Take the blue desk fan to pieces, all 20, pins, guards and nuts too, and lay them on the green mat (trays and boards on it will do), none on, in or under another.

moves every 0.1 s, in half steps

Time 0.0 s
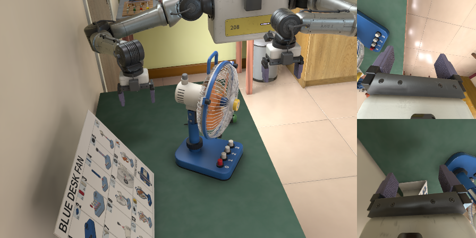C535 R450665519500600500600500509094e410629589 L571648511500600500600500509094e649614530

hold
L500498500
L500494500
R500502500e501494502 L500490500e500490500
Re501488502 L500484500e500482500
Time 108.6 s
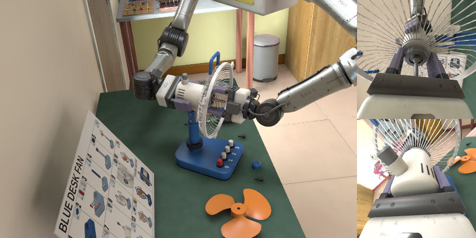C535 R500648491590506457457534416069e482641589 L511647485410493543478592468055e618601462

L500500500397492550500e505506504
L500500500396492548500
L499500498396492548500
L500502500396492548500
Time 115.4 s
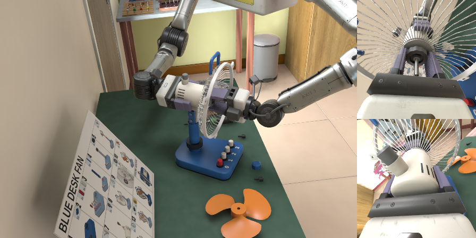C535 R500648491590506457457534416069e483641589 L511647485410492543508594534045e618601462

L511504496595508452500e492480491
L511502496582508458500
L511502496551504473500
L511502496
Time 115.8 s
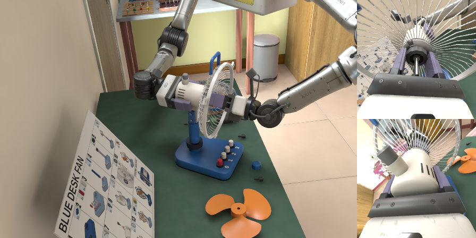C535 R500648491590507457457534416069e483641589 L512647485410492543532555577045e617599461

hold
hold
L506502499497502499510
L500502500491500501500
L500500500457498518500
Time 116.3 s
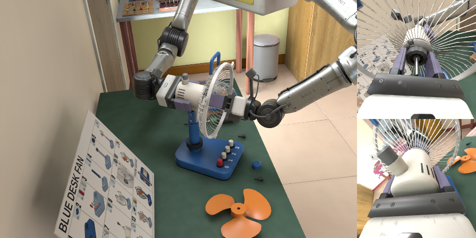C535 R500648491590507457457534416069e483641589 L512647485410492543532554578045e617599461

L501502502421496536500
L501502502400494546500
L501500502394492549500
L498498501394492549500
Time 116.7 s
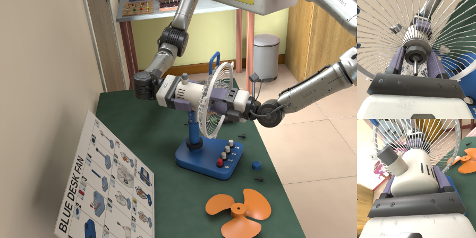C535 R500648491590506457457534416069e482641589 L512647485410493543510592537055e618601462

L498500501396492548500
L498500501396492548500
L500500500396494548500
L500500500396494548500
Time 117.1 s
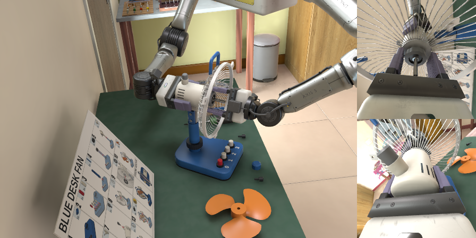C535 R500648491590506457457534416069e482641589 L512647485410493543472585456055e620603464

L500500500396492548500
L500500500395492551500e506510506
L500500500397492550500
L499498498394492549500
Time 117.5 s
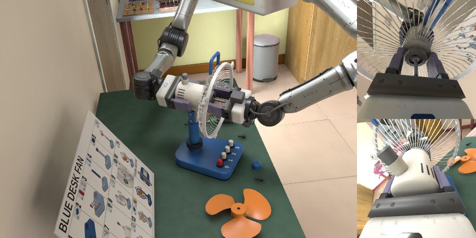C535 R500648491590506457457534416069e482641589 L512647485410493543457529415055e621605465

L500500500396492548500
L500500500396494548500
L500500500396492548500
L500500500397492550500
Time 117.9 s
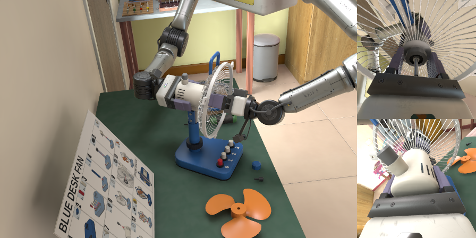C535 R500648491590506457457534416069e482641589 L512647485410494543466449421055e624609468

L501500502397492550500
L500500500396492548500
L500500500396492548500
L500500500396492548500
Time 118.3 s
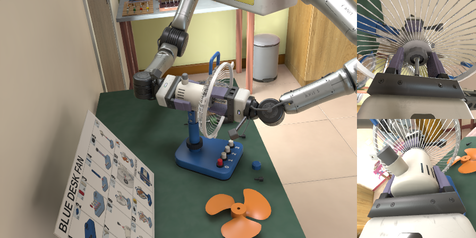C535 R500648491590506457457534416069e482641589 L512647485410493543502401488055e626614472

L500500500397492550500
L500500500397492550500e508530526
L498500501396492548500
L498500501398492547500
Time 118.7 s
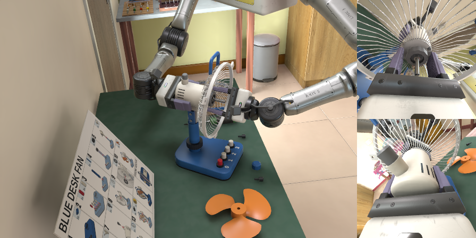C535 R500648491590506457457534416069e482641589 L512647485410493543533426558055e628621478

L500500500398492547500
L500500500396492548500
L500500500396494548500
L500500500397494550500
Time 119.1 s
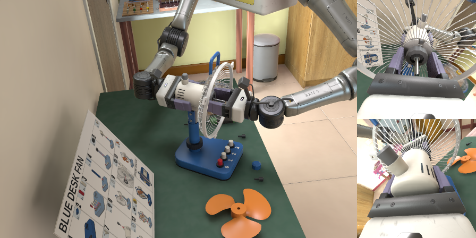C535 R500648491590506457457534416069e482641589 L512647485410493543543498590055e630630486

L500500500397492550500
L500500500396492548500e493544543
L498500501398492547460
L500500500404494546460
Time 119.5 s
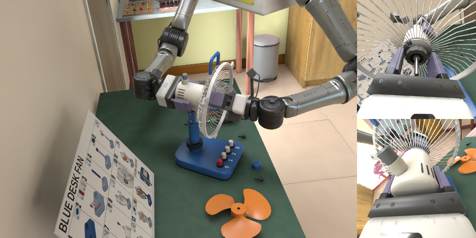C535 R500648491590506457457534416069e482641589 L512647485410494543529565570055e628640496

L498500501417494541460e480548553
L500500500448496525500
L500500500480498509460e492516518
L501502502497500499490
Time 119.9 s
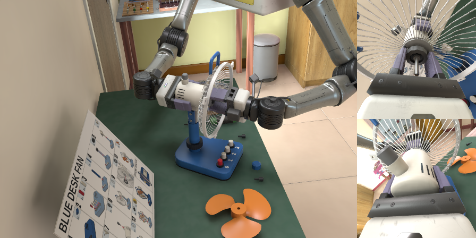C535 R500648491590506457457534416069e482641589 L512647485410493543507595530045e625646503

L501502502502500499490
L501502502502500499490
hold
hold
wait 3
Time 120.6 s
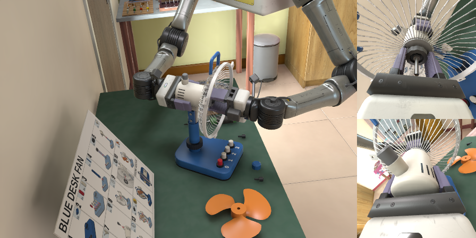C535 R500648491590506457458534416069e482641589 L512647485410493543507595531045e625647504

L501502502539504480500
L501502502581508460500
L500500500601508451500
L501500502606508451500
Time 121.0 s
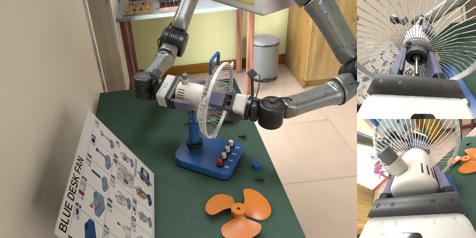C535 R500648491590506457458534416069e482641589 L512647485410493543527569568045e628642498

L501500502606508451500e514450448
L500500500606508451500
L499498498604508452500
L500498500604508452500
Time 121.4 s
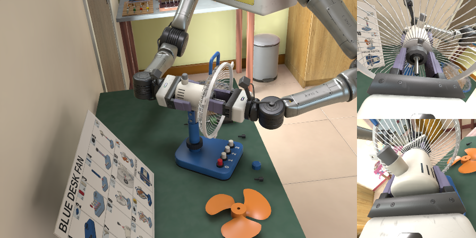C535 R500648491590506457457534416069e482641589 L512647485410493543544492590045e630632488

L500500500604508452500
L499500498603508450500
L499500498603508450500
L499500498603508450500
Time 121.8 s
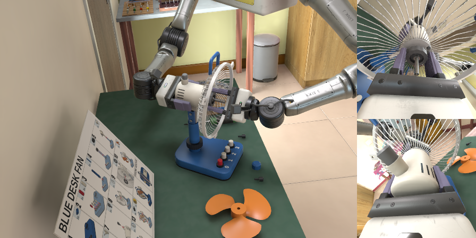C535 R500648491590506456457535417069e482641589 L512647485410493543532421553045e629623480

L499500498604506452500e491458464
L501500497603506450500
L501500497603506450500
L499502498601508451500
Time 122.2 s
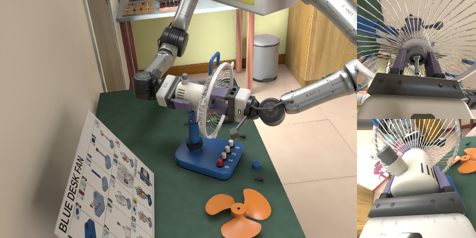C535 R500648491590506456457535417069e482641589 L512647485410493543495404473045e627615473

L499502498601508451500
L499502498603508450500
L499504498603506450500
L499504498603506450500
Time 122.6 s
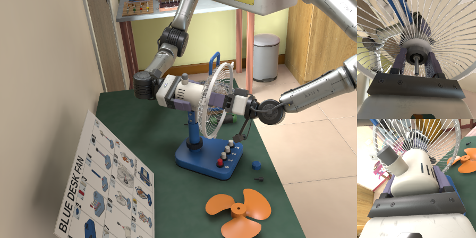C535 R500648491590506456457535417069e482641589 L512646485410492543465455418045e624610468

L502504499603508450500
L502506499603508450500
L500506500603508450500
L500506500603508450500
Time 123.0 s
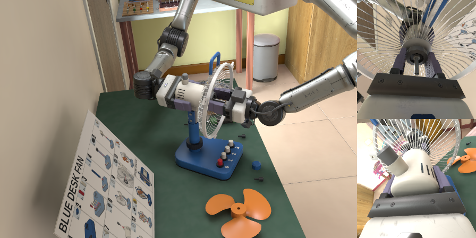C535 R500648491590507457457534417069e482641589 L512646484410492543457535417045e622606466

L501506502603508450500
L501506502603508450500
L501504502603510450500
L501504502603510450500
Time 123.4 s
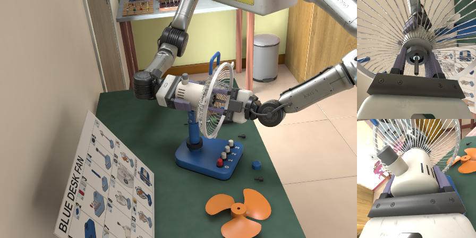C535 R500648491590507457457534416069e482641589 L512647484410492543474588460045e620603464

L503504501603510450500
L505504501603508450500
L506502499603508450500
L506502499603508450500
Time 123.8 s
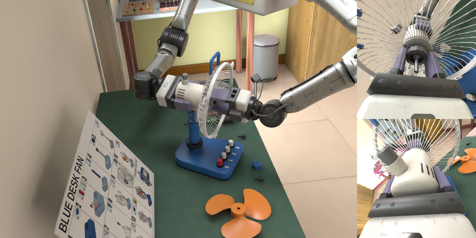C535 R500648491590506457457534416069e482641589 L513647484410493543513590541045e619600462

L504502500596508454500
L504500500584506461500
L502500499553504476500
hold
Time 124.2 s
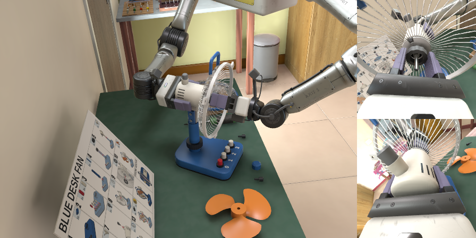C535 R500648491590506457457534416069e482641589 L514647484410493543533555577045e619599461

L500500500
L500500500500500500500
hold
L502500499
L517500493
L535502485
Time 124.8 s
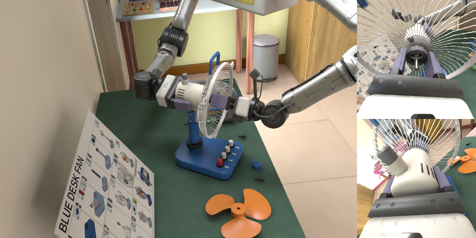C535 R500648491590506457457534416069e482641589 L515647483410493543533554577045e619598462

L551504476
L559506471496500500500
L561506465477502500500
L556510461453504499500
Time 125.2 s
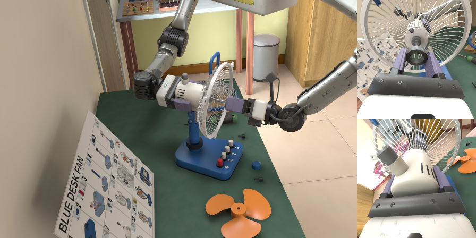C535 R500648491590506457457534416069e482641589 L525648478410494543533556576045e625592462

L530514453430508499500
L498520448416512498500
L467532443409518499500
L452546440409524499500
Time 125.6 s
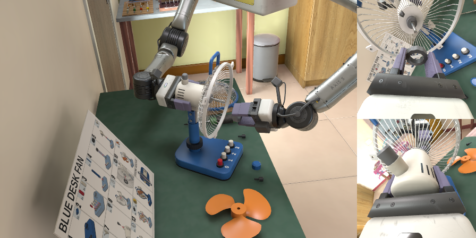C535 R500648491590506457457534416069e482641589 L528653467414523546538588527045e626588462

L439562438411530498500
L433574439413534497500e423540478
L430582443416540495500e409542478
L431586445418546494500e402540482
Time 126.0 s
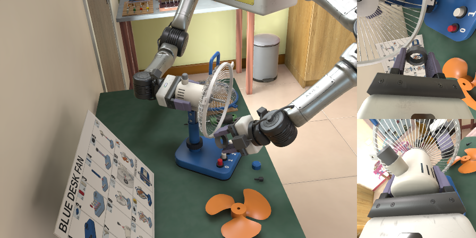C535 R500648491590506457457534416069e482641589 L514667454426552543537585461045e611596458

L433588448422550492500
L433584451425554490500
L435578454429558488500
L439572459432562486500
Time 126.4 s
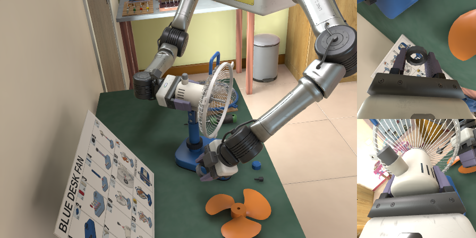C535 R500648491590506457457534416069e482641589 L502683445442574534519553418045e588604457

L446562466437566483500
L454556471441568478500
L465552479449564476500
L478552485458558478500
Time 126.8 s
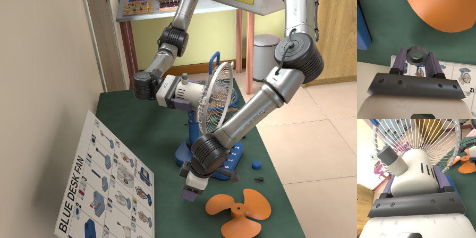C535 R500648491590506457457534416069e482641589 L490696437468593518473509404045e565608460

L492550493475538484500
L500544500488518491515
L503528501
hold
